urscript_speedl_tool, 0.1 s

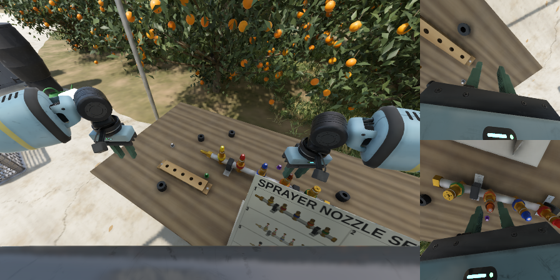R 288 438 255, 0 100 0, -100 0 1, 33. L -300 403 315, 0 100 0, -100 0 1, 34. Base. Camera 571, 0 72 69, 100 0 0

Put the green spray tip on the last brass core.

speedl(in_tool([-0.014, 0.070, -0.113, 0.00, 0.01, 0.17]), a=5) # right
rq_move(179) # right
speedl(in_tool([0.000, 0.000, 0.000, 0.00, 0.00, 0.00]), a=5) # left
rq_move(177) # left
set_base([0.000, 0.000, 0.00])
